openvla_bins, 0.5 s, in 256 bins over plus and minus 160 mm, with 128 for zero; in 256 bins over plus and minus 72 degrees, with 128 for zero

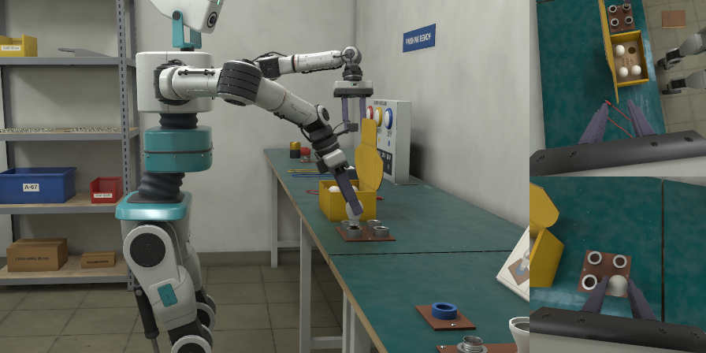R 237 82 1511, 43 89 16, 6 15 -99, 44. L 307 -160 1961, 3 99 -11, -100 2 -7, 45. Base. Camera 393, 0 -99 -15

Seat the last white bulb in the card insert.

127 68 156 128 128 128 81 128 128 128 128 128 128 89 128 128 128
